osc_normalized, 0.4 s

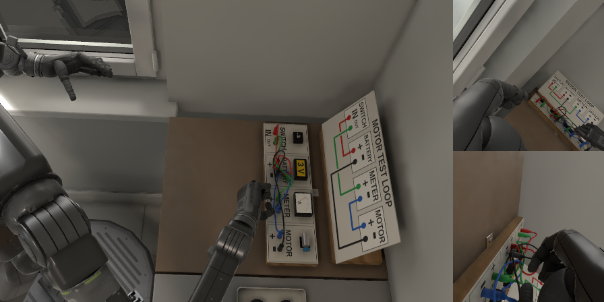R 474 -352 85, 81 -26 -54, 36 93 10, 6, tips 17 32 106, 18 62 108, 7 43 73, -10 41 63, -22 39 58. L 309 165 191, 8 -99 -15, -100 -7 -6, 96, tips 15 12 123, 21 -106 124, 4 -106 125, -13 -107 122, -28 -104 102. Base. Camera -4 -612 1202, 38 34 -86, 73 -68 6

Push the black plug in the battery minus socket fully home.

[0.449, 0.241, -0.087, 0.061, 0.032, 0.043, 0.88, 0.000, 0.000, 0.000, 0.000, 0.000, 0.000, 0.000, 0.000, 0.000, 0.000, 0.000, 0.006, 0.000, 0.000, 0.000, 0.003, 0.001, -0.001, 0.000, 0.000, 0.000, -1.00, 0.000, 0.000, 0.000, 0.000, 0.000, 0.000, 0.000, 0.000, 0.000, 0.000, 0.000, 0.000, 0.000, 0.000, 0.000, 0.000, 0.000, 0.000]
